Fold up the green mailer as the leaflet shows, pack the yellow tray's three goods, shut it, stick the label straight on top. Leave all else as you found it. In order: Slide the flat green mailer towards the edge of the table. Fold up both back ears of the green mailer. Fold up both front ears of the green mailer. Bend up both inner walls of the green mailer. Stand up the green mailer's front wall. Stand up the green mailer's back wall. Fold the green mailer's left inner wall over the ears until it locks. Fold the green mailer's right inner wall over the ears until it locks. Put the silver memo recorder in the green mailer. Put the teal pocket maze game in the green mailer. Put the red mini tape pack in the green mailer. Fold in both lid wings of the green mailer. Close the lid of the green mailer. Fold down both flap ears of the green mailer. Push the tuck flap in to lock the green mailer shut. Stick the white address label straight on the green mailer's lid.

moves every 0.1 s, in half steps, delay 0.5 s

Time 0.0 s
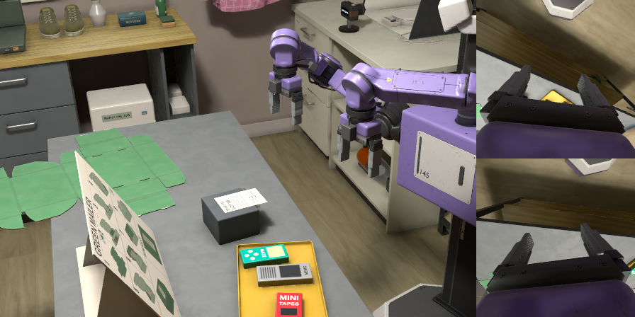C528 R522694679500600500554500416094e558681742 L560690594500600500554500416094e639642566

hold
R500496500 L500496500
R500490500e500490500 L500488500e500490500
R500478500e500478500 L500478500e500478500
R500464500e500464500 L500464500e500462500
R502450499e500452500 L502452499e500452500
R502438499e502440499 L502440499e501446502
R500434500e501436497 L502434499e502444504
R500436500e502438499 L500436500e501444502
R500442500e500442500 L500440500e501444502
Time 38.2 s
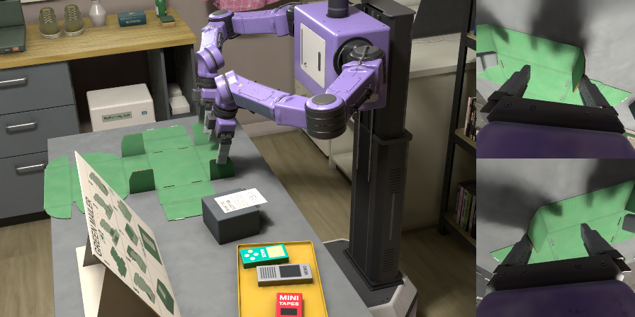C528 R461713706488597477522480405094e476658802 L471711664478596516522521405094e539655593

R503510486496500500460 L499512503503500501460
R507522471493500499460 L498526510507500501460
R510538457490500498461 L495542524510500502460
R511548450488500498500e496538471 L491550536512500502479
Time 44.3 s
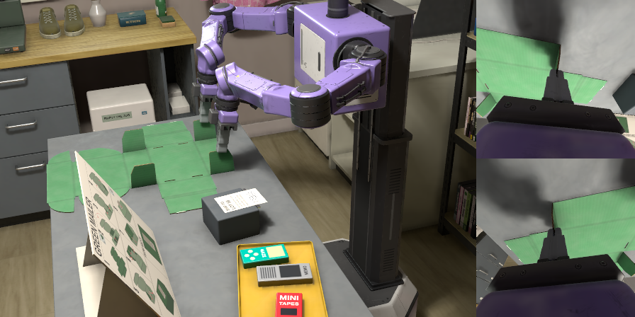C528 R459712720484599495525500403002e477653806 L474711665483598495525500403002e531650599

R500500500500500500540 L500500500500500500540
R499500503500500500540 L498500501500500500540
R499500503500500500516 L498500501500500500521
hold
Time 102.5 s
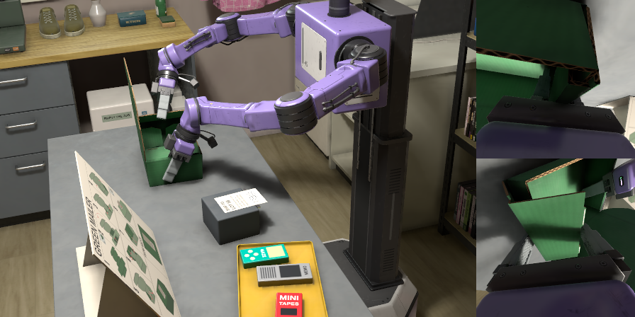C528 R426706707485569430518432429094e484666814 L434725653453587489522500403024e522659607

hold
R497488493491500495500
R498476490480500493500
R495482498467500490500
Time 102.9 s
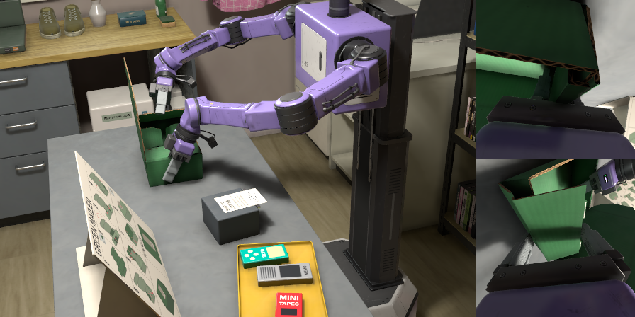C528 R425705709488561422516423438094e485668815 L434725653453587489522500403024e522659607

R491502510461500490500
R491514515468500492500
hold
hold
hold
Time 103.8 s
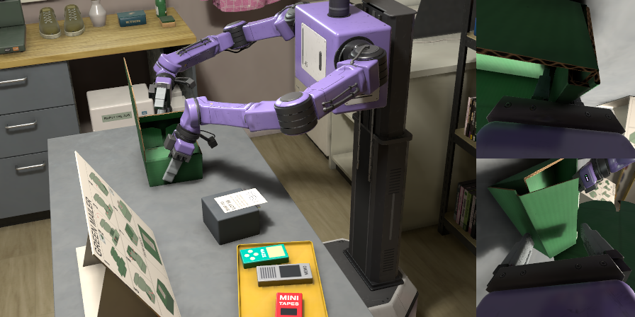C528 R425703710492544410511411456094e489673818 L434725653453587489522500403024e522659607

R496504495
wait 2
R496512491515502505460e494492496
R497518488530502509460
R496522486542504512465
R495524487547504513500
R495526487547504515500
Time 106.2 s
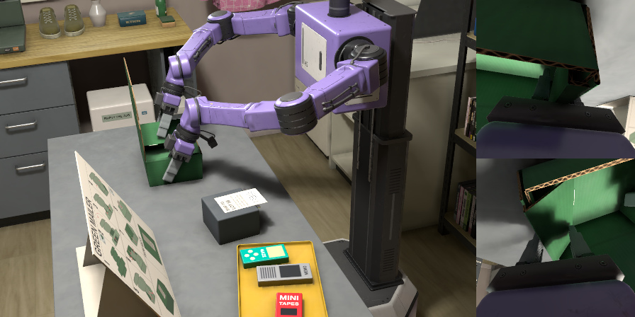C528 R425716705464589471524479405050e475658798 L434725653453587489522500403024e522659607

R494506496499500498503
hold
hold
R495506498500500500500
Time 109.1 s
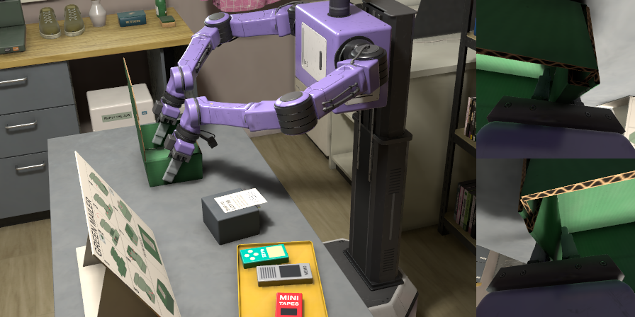C528 R420722708455588486525497403024e473658792 L434725653453587489523500403024e522658607

R492548506
R491538504509500505500
hold
hold
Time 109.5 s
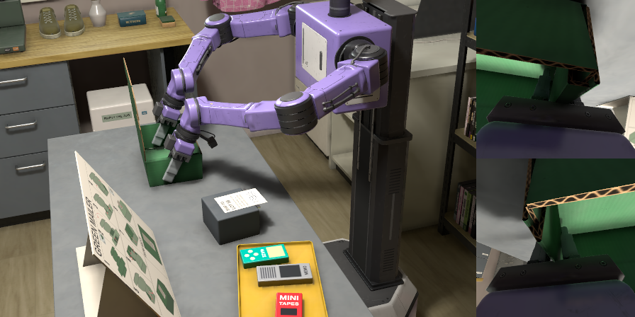C528 R420723709453588490525503403024e473659791 L434725653453587489523500403024e522659607

hold
R490528502493500505540 L499518494500498504540
R491522499486500504540 L506504493499496503540
R490516498482500503534 L522470495501496493540
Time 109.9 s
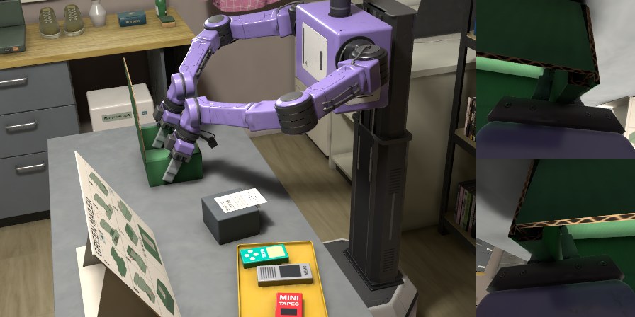C528 R420725709453588498525511404024e472659787 L434725653453587489523500403024e522659608

R493506499481500502500 L538432503505496481500
R508476503488500492500 L549396508506498473500e512442482
R525442509495500483500e502488519 L557380506508500468500e513438484
R541406515502500475500e500454520 L564380497509500466500e518440481
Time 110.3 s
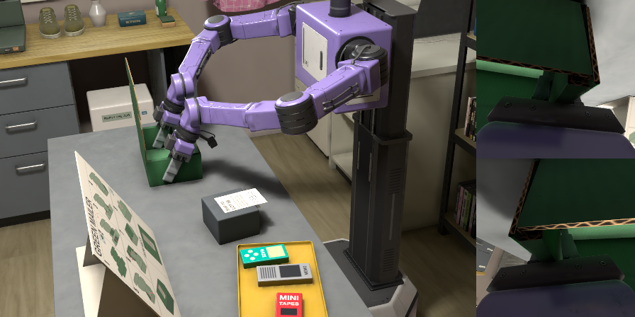C528 R420725709454589498525511404036e472659787 L434725653453588489523500403029e522659607

R554386519506500469500e501440517 L573386482508500468500e527440478
R556382524508500468500e500432515 L577412450507502475500e547454463
R555388533508500468500 L577446420e572476445
R551402552507500471500 L574472397502502490500e589492438
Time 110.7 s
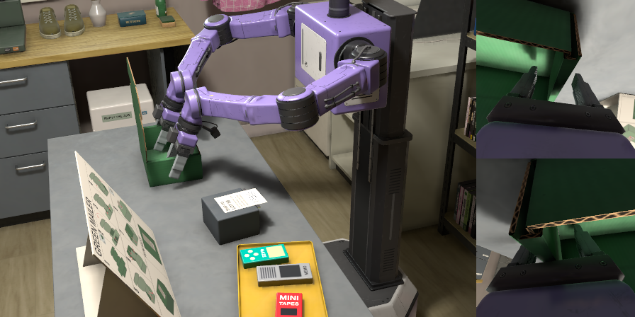C528 R421724709457590490525501403070e473658792 L440715653462592490525500403069e524651604

R548416573507500475500 L574484384e602502437
R546430593505500481500 L576488381e607506444
R542442599505500485500 L576488381500500496500e609512449
R531462578 L576490381
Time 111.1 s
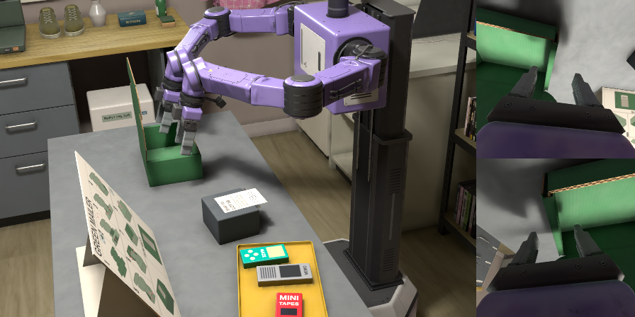C528 R427709711469595492524500403070e473651794 L449699651476597494525500403069e528644601

R517480545501500493500 L575490379500502496500
L576492377
L574492377
L575492379
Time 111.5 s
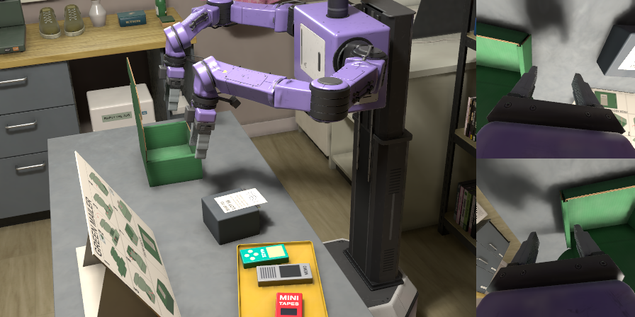C528 R436694723483598495524500403070e477643805 L462695631479598496524501403069e547644589

L576490381498500496500
L574490382498502496500
L574490382500502496500
R500500500 L573492380
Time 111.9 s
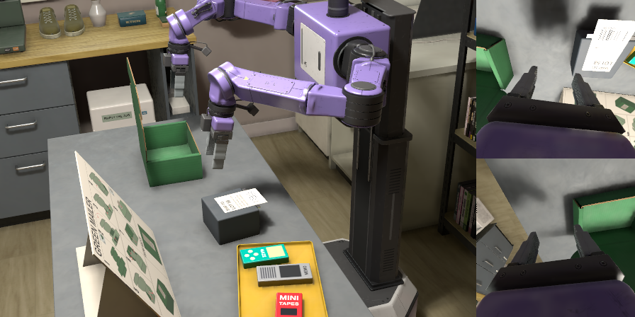C528 R438690731487599496524499403070e479642810 L474694612481598496523501403069e565646585

L575492379
L575492379501500497500
L574490382
L574490382500500496500
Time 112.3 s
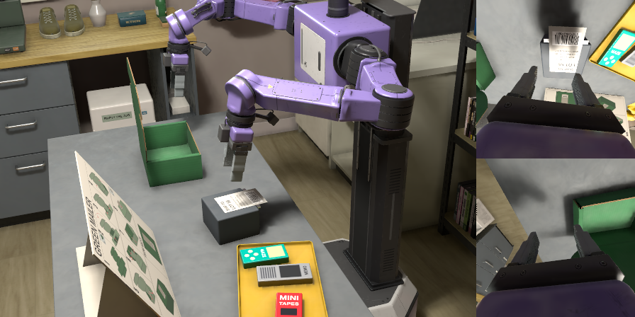C528 R439690731487599496524499403070e479642810 L486692593482598496523500403069e580647584

R500500500 L574492382
L573492380498502496500
L569492386
L552494417
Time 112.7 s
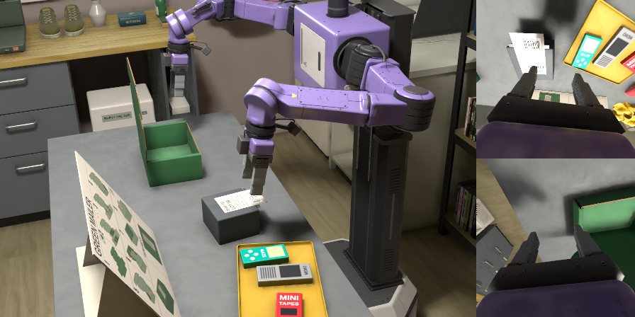C528 R439690731487599496524499403070e479642810 L497691574483598497522501402069e590649585

L531496454
hold
hold
hold
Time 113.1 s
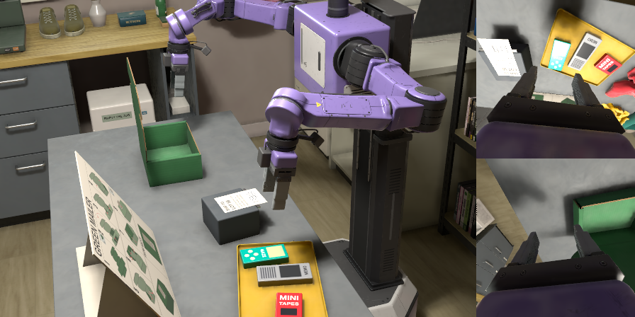C528 R439690731487599496524499403070e479642810 L507689558485599497522501402069e594650586

hold
hold
L500500500
R503498501 L502498499
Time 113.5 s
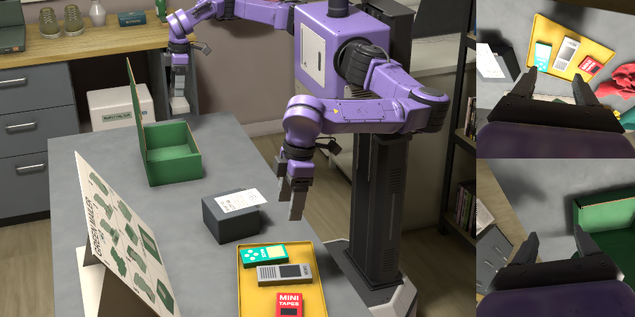C528 R439690731487599496524499403070e479642810 L514689547485599497521501402069e595650587

R503496503 L504496498
R504496505
hold
L503498501
R500500500
hold
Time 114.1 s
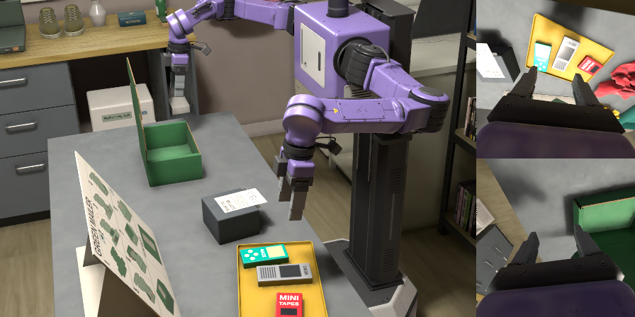C528 R439690731487599496524499403070e480642810 L514688547485599497521500402069e596650587

L500502500
L495530487500508500500
L490570472500516500500
L484606457500526500500
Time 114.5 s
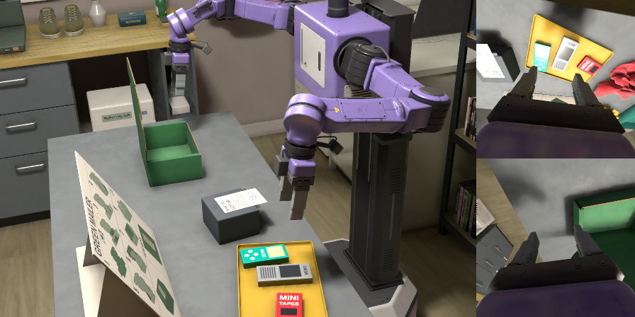C528 R439690731487599496524499403070e480641810 L515688547485599497521500402069e596650587

L483624449500530500500
L486604456500524500500
L492564471
L496526486498506501500
L500506496
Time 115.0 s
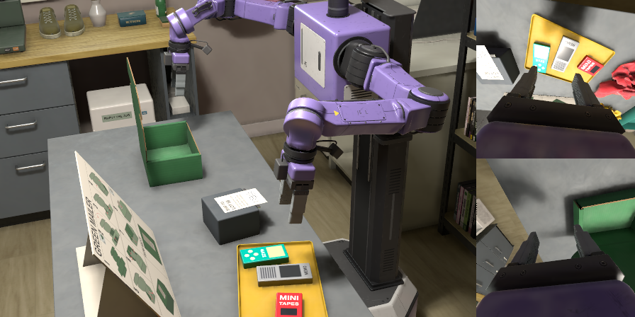C528 R439690731487599496524499403070e480641810 L514694545485599498516500401069e594650586

hold
hold
L503534503
L508566503
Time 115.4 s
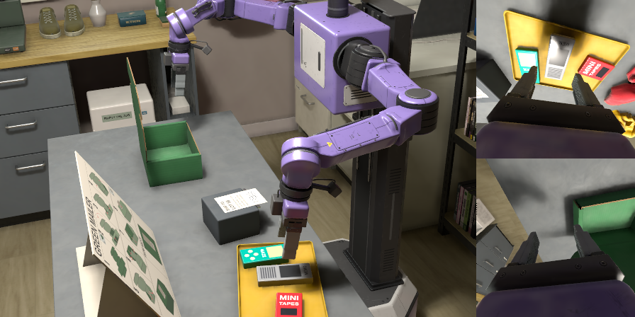C528 R439690731487599496524500403070e480641810 L511708539485599500505501400069e590650585

L509584505
L507578501
L504566500
L503552501
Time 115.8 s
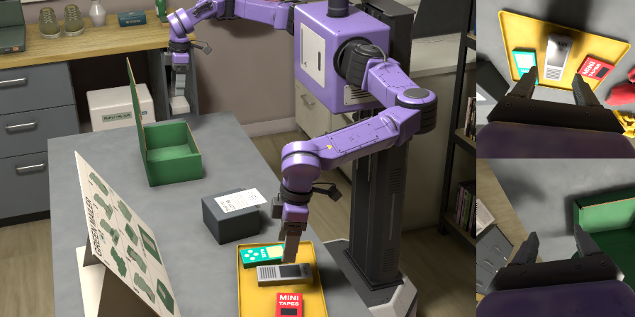C528 R439690731487599496524499403070e480641810 L511709538485599500504500400069e589650585

L501534502
hold
hold
hold
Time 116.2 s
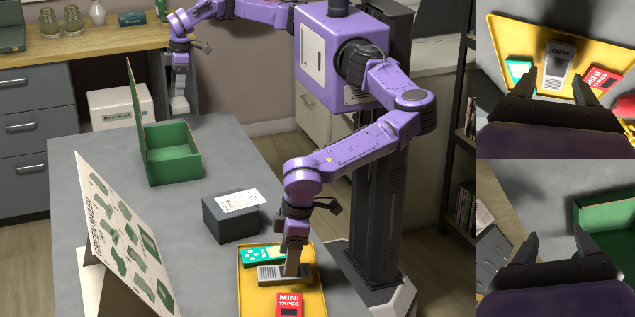C528 R439690731487599496524499403070e480641810 L512720539485599500504500400069e589651585

hold
L500500500500500500497
hold
L500500500500500500497
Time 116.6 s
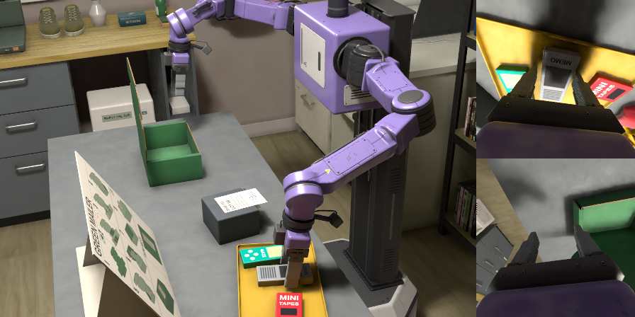C528 R439690731487599496524499403070e480641810 L513727539485599500504500400069e588651585

hold
L500500500500500500497
hold
L500500500500500500497
hold
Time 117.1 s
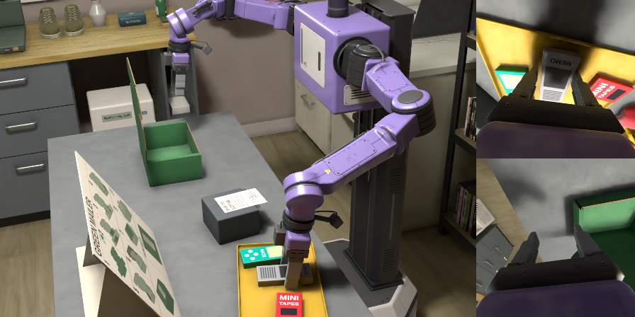C528 R439690731487599496524499403070e480641810 L513727539485599500504500400066e588651585

L500498500500500500497
hold
L500498500500500500497
hold
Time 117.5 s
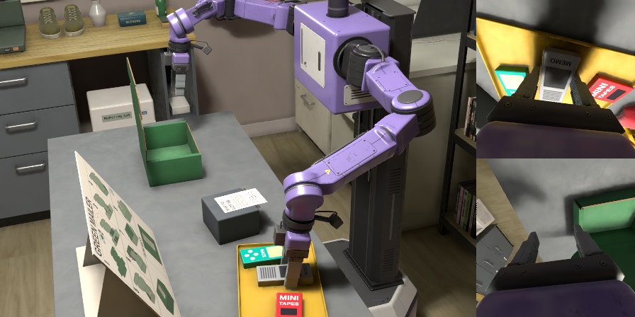C528 R439690731487599496524499403070e480641810 L513727539485599500504500400058e588651585

hold
hold
hold
hold
L501498502
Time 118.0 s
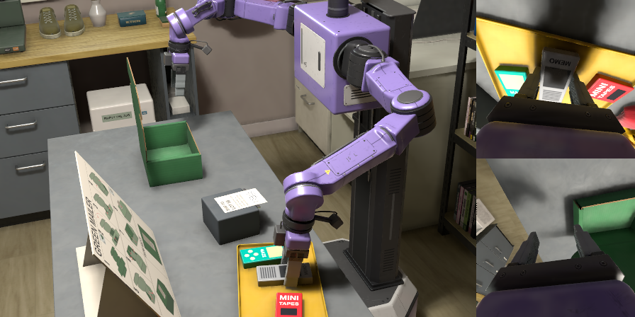C528 R439690731487599496524499403070e480641810 L513727539485599500504500400055e588651585

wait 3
L500452500
L501408502
L496370506
L493362518
L478380546500498500500
L462406575
L446442603500496500500
L438468620500494500500
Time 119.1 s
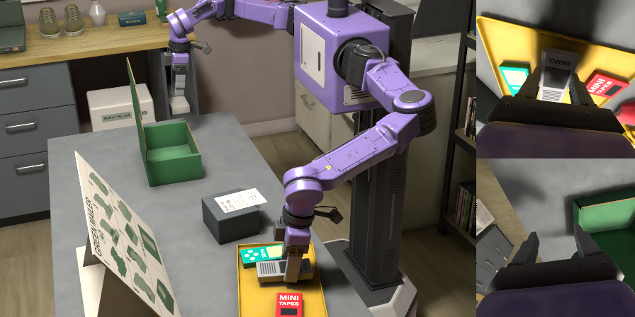C528 R439690731487599496524500403070e480641810 L513722539485599500504500400055e589651585

L433486628500494500500
L433492633502494499500
L433496633502494499500
L433496633502494499500
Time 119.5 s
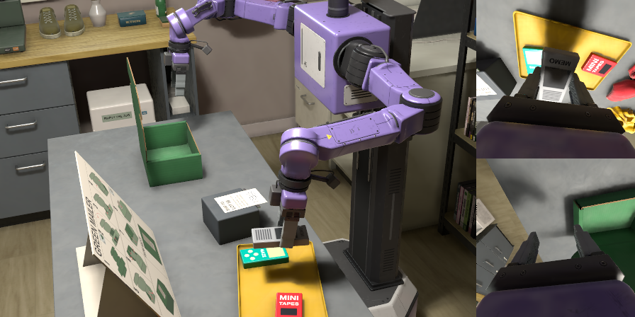C528 R439690731487599496524499403070e480641810 L510702544485599500505500400055e592651586

L433496633500494500500
L433494633
L433494633501494502500
L434494630e418482500
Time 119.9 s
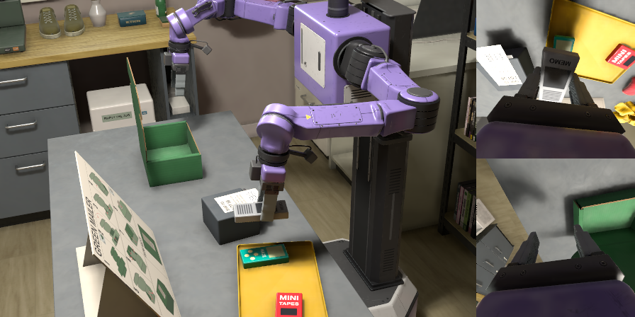C528 R439690731487599496524499403070e480641810 L498698566485599499508500400055e588649585

L434496630503494501500e413482504
L434496632502494499500e406480509
L433496633500494500500e400476516
L433494633500494500500e395478523
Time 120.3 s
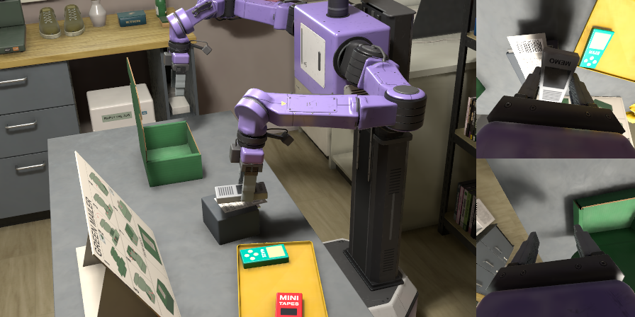C528 R439690731487599496524500403070e480641810 L488698587485599498512500401055e578646584

L432494631
L434494630501494502500
L434496630501494502500
L434496630501494502500e391476560
